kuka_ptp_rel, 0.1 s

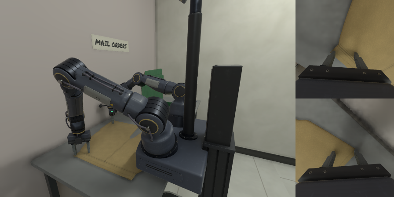R joints 1 78 0 41 -23 62 -36, 666 -187 21, 0 0 -100, 71 -70 0, 60. L joints 10 57 7 89 -43 40 -17, 521 218 21, 1 0 -100, -71 -71 0, 60. Torso joints 555. Base. Camera -154 620 520, 48 -84 -27, -87 -49 -2

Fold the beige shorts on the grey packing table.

R: PTP_REL {A1 0.08, A2 0.29, A3 -0.01, A4 -0.26, A5 0.00, A6 -0.06, A7 -0.07}
L: PTP_REL {A1 0.01, A2 0.26, A3 -0.09, A4 -0.12, A5 -0.07, A6 -0.17, A7 0.03}
